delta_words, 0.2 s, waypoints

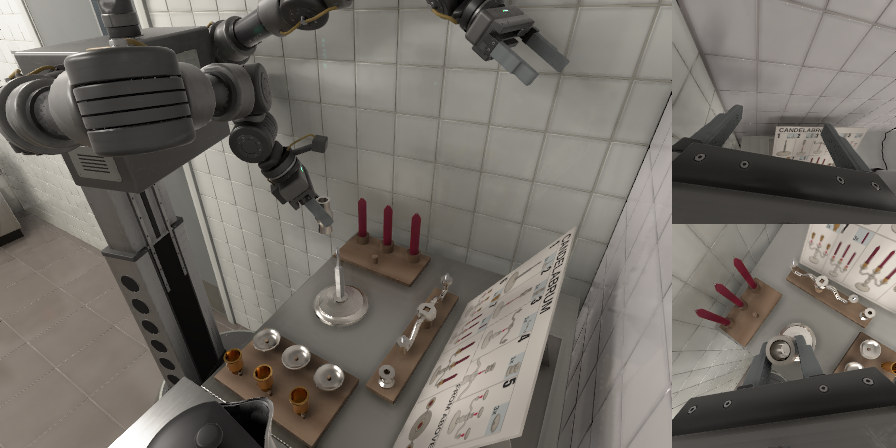R -45 396 646, 51 85 10, 20 0 -98, 33. L 316 136 625, 58 53 -62, -72 -2 -70, 110. Camera 1507, -3 54 84, 100 5 0

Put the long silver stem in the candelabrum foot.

R left 16 down 16 near 16 tipaway 0 close 10 L right 1 away 1 tipaway 0
